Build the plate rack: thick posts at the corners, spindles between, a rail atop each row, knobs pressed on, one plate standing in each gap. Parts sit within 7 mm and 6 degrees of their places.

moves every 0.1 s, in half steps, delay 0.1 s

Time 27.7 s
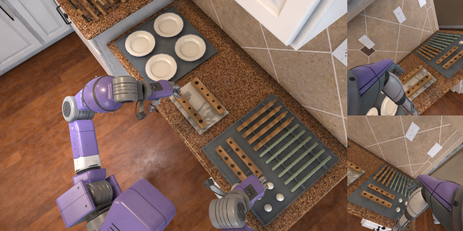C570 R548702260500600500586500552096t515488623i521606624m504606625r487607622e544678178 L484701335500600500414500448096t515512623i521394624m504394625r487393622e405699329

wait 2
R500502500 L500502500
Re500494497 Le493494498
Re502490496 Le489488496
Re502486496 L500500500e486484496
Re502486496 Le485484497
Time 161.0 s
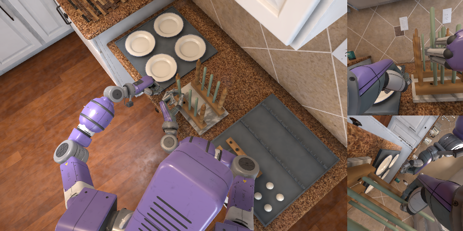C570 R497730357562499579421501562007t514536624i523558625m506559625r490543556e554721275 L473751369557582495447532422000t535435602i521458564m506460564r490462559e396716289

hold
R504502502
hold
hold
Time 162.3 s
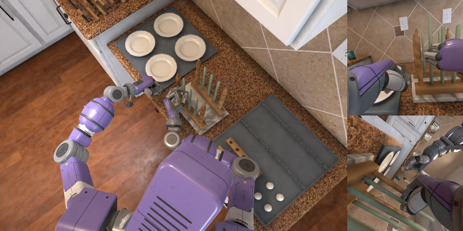C570 R501733360563499577423496563007t514536624i523558625m506559625r490543556e554722273 L473751369557582495447532422000t535435602i521458564m506460564r490462559e396716289

R500504500
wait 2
R500502500t501505499i500497499m500497499
R500500500t501500500i500499500m499500500
Rt500499500i500501500m500501500
Rt500499500i500502500m500502500
Rt500498500i500503500m500503500
R498498497t500497500i500503500m500503500 L500498500
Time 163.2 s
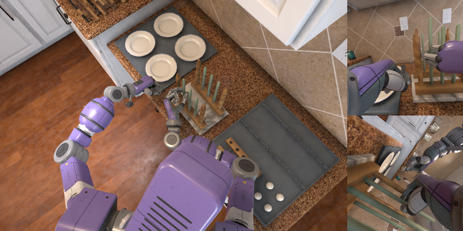C570 R500734360563499578422496563011t512534624i523559625m506560626r490543556e554723273 L473751369557582495447532422000t535435602i521458564m506460564r490462559e396716289

R488496486i500503500m500503500 L500488500501498502500
R478498472500498500500t501497500r500498505 L498476501501496504500
R465504454498492497500t502498500r500499505e498506497 L498460504501494509500
R463508440494488495500r500499505e507506493 L498450504502494510500
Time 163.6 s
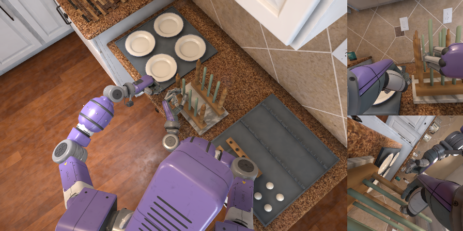C570 R498734357563499578422496563017t513531624i523563625m506564626r490543556e554724273 L473748369556583496447532421000t535435602i521458564m506460564r490462559e395714289

R500508431r500499505e531508481 L498444504502492510500
R543506426t501500500r500499505 L500442503502492510500
R573502427499504498500r500499504 L501442504504492512500
R585500426499508498500 L501442504502492513500e492460513
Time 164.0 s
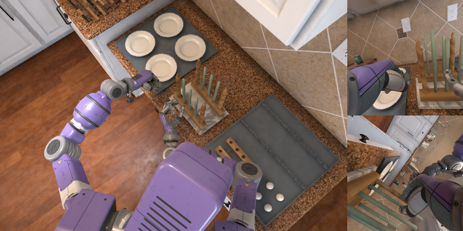C570 R497735343558500581419500558018t514530624i523563625m506564626r490541564e560725269 L472737370549587501449529419000t535435602i521458564m506460564r490462559e392707291

R585500426500510500500i501501500 L498444504501492512500
R584500428500510503500t500497500i501503500m500502500e570492446 L498444504502492510500
R580500444499512506500t500492500i500509500m500508500e560486450 L500444503504492512500
R574498460498514511500t500489500i500511500m500511500e549488455 L502446503504492512500
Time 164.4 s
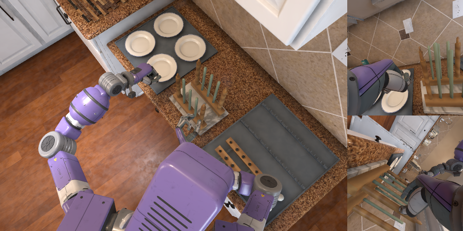C570 R515735327562501578422500562020t515530624i524564625m506564626r490541566e576725257 L471725371541591505452527416000t535435602i521458564m506460564r490462559e391699293

R568500479495516521500e538490464 L510450500501492512500
R559500497492518527500e527490476 L518458495501494512500
R556498510492520530500e520488483 L529462489504494512500
R554498514490520531500e518486487 L540468484504492512500
